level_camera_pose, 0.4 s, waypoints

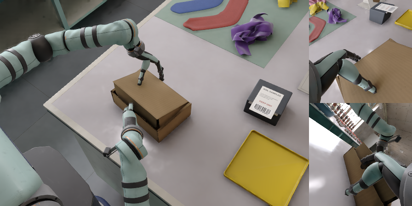R -132 857 524, -3 91 42, -7 -42 90, 81, tips 13 -10 103, 18 89 104, 3 88 105. L -61 831 680, -3 81 -58, -76 -40 -51, 81, tips 14 12 103, 18 -87 105, 4 -90 105. Base. Camera 924, -5 82 57, 100 6 0
R467714381497591542493458590081t500500500i500500500m500500500 L485708420497581442424460449081t500500500i500500500m500500500 B500500500

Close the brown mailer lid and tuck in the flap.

R467714381497591542493457590079t500500501i500499500m498506499 L485708420497581442424461449073t497492502i499498499
